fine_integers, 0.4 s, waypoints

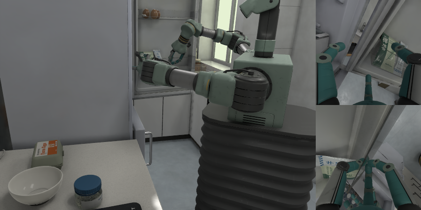R 554 -480 1202, 49 -18 -85, -56 68 -47, 1, tips 0 -14 146, 5 3 145, -5 3 145. L 681 -309 1190, 71 -71 -6, -32 -39 86, 120, tips 0 68 147, 59 -34 147, -59 -34 147. Camera -8 968 1439, 39 -87 -32, -91 -41 2
55373,-48049,120221,-9966,24992,-5076,117,0,-1403,14640,491,312,14510,-484,339,14540,68131,-30948,118982,17119,2267,9912,12006,0,6770,14654,5912,-3399,14671,-5912,-3399,14671

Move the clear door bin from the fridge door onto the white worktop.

54209,-42776,120348,-7433,26084,-5720,2585,0,1099,13072,-2185,-1296,12042,2288,-1316,12056,70119,-33027,119057,17123,2264,9916,12055,0,6800,14584,5937,-3421,14665,-5936,-3421,14666
